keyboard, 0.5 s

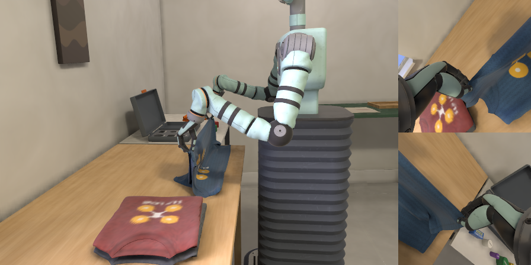R 54 349 1850, 21 98 -4, -96 22 15, 0, tips 15 36 103, 18 50 105, 4 48 104. L -43 350 1243, 21 98 -4, 96 -22 -16, 1, tips 14 -35 103, 17 -49 105, 5 -47 105. Base. Camera 517, -1 22 97, 100 3 0

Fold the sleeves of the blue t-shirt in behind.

R> a12 f30 w2 x1 L> a13 f31 w2 x1
